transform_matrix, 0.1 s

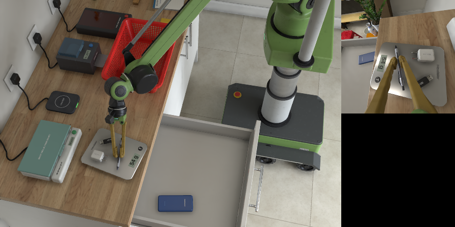R 633 802 956, -11 61 -78, 99 17 -1, 5. Camera 221 1498 2404, 15 -53 -84, -97 -23 -3
matrix: -0.130 0.985 -0.112 0.633 0.772 0.172 0.612 0.802 0.622 -0.007 -0.783 0.956; gripper: 0.005

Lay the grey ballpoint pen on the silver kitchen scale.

matrix: -0.130 0.985 -0.112 0.636 0.772 0.172 0.612 0.801 0.622 -0.007 -0.783 0.953; gripper: 0.000
